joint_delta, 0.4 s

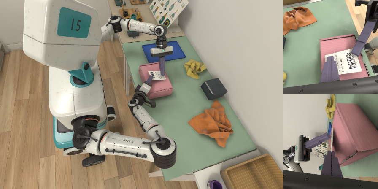R joints 114 30 -126 136 -11 -48 42, 443 69 107, 62 75 -23, -31 -4 -95, 0. L joints 97 39 -82 83 -63 77 -46, 531 87 106, 3 -57 -82, -100 -1 -3, 0. Torso joints 194. Base. Camera 160 -425 844, 23 46 -86, 95 -28 10

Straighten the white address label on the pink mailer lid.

R500500500499499501500499 L481507495511490481494500 B500500500
